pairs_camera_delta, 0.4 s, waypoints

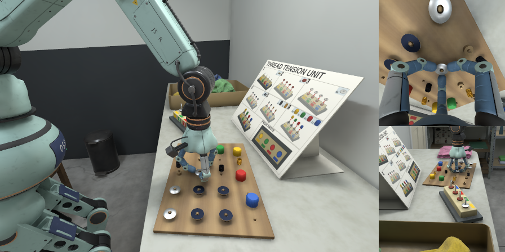R 30 133 522, 5 90 43, -22 -41 88, 23, tips 0 -20 133, 17 10 133, -17 10 133. Camera 1118, -5 -90 -43

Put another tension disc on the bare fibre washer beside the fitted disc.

position x=-1 y=-13 z=-3 grip=-17 thumb thumb_x=+0 thumb_y=+2 thumb_z=-2 index index_x=-5 index_y=-3 index_z=-3 middle middle_x=+5 middle_y=-3 middle_z=-3
